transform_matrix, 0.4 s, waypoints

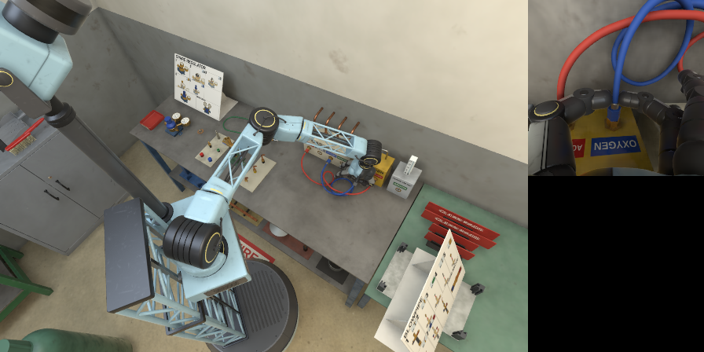R 779 234 39, -3 15 -99, -60 79 14, 5, tips 0 -17 157, 30 96 176, 0 12 160, -30 98 175. Base. Camera 278 -404 1344, 6 55 -84, 94 -32 -15
matrix: -0.799 -0.600 -0.035 0.779 -0.598 0.788 0.147 0.234 -0.061 0.138 -0.989 0.039; gripper: 0.005; thumb: 0.000 -0.017 0.157; index: 0.030 0.096 0.176; middle: 0.000 0.012 0.160; ring: -0.030 0.098 0.175
base: 0.000 0.000 0.000

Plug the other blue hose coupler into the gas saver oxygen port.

matrix: -0.799 -0.600 -0.033 0.775 -0.598 0.788 0.148 0.227 -0.063 0.138 -0.988 0.071; gripper: 0.026; thumb: 0.000 -0.026 0.158; index: 0.030 0.124 0.157; middle: 0.000 0.025 0.160; ring: -0.030 0.124 0.157
base: 0.000 0.000 -0.001
